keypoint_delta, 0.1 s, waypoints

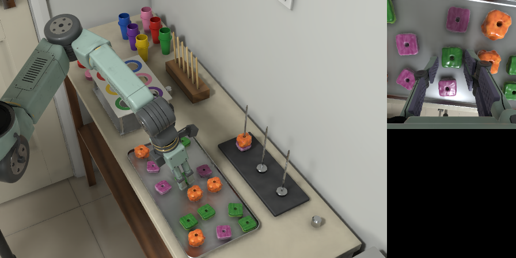R -42 1014 861, 19 97 14, 58 0 -82, 44. Base. Camera 1049, 0 70 71, 100 1 0

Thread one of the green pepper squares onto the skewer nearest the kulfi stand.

R500507500500500500500500500 B500500500
